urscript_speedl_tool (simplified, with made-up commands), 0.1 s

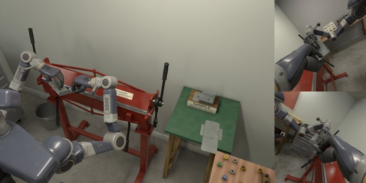R -342 932 976, -53 84 12, -75 -54 39, 0, tips 18 42 122, 22 57 126, 4 54 127, -13 45 121, -27 47 109. L -450 943 1016, 36 89 -28, -84 43 32, 0, tips 18 -42 121, 22 -60 128, 0 -55 128, -13 -47 121, -28 -49 109. Base. Camera 1945, 0 69 72, 100 0 0

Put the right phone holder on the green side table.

right: speedl(in_tool([-0.004, -0.001, 0.020, 0.19, 0.02, 0.02]), a=5)
right: rq_move(255)
right: set_thumb([0.000, 0.000, 0.000])
right: set_index([0.000, 0.000, 0.000])
right: set_middle([0.000, 0.000, 0.000])
right: set_ring([0.000, 0.000, 0.000])
right: set_little([0.000, 0.000, 0.000])
left: speedl(in_tool([-0.004, -0.002, 0.022, -0.18, -0.01, 0.01]), a=5)
left: rq_move(255)
left: set_thumb([0.000, 0.000, 0.000])
left: set_index([0.000, 0.000, 0.000])
left: set_middle([0.000, 0.000, 0.000])
left: set_ring([0.000, 0.000, 0.000])
left: set_little([0.000, 0.000, 0.000])
set_base([0.000, 0.000, 0.00])
